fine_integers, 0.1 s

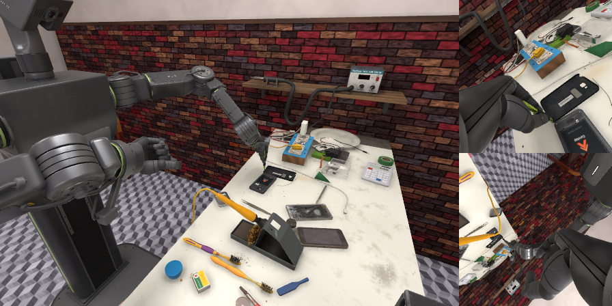R 485 -6 317, 60 76 -23, -79 54 -29, 16, tips 14 20 91, 14 59 92, 5 37 62, -8 34 56, -18 33 50. L 512 480 78, 16 4 -99, -6 -100 -5, 0, tips 16 -29 104, 14 -45 106, 5 -38 53, -8 -34 48, -17 -32 45. Camera 762 -319 558, -40 78 -48, 89 46 0
48491,-626,31686,-10329,15091,4270,1552,1398,1956,9082,1416,5863,9172,543,3674,6213,-834,3383,5568,-1814,3321,4995,51161,47996,7843,-30882,953,-2422,0,1577,-2901,10444,1380,-4548,10570,532,-3769,5294,-804,-3424,4802,-1707,-3154,4538

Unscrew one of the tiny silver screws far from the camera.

48571,-605,31631,-10339,15101,4282,1535,1416,1886,9121,1474,5886,9174,545,3609,6197,-838,3386,5538,-1756,3305,4986,51179,48230,8116,-30614,-811,-2270,0,1601,-4934,9616,1757,-2471,9576,532,-3772,5290,-817,-3435,4769,-1693,-3231,4507
